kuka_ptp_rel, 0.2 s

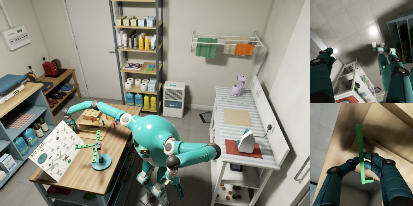R joints 80 103 -97 48 -52 74 -14, 339 -760 876, -1 1 -100, -87 49 1, 5, tips 0 -11 145, 12 11 147, -12 11 147. L joints 69 126 -24 112 -52 102 -66, 321 420 1130, 0 0 -100, 0 -100 0, 126, tips 0 75 145, 12 -74 147, -12 -74 147. Torso joints 423. Base. Camera 856 784 2201, -61 -54 -58, -66 75 -2

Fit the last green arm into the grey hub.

R: PTP_REL {A1 0.81, A2 2.05, A3 0.85, A4 1.59, A5 -1.32, A6 1.22, A7 0.34}
R: GRIP(0.0)
L: PTP_REL {A1 -0.23, A2 -0.29, A3 0.36, A4 -0.10, A5 -0.12, A6 0.16, A7 0.21}
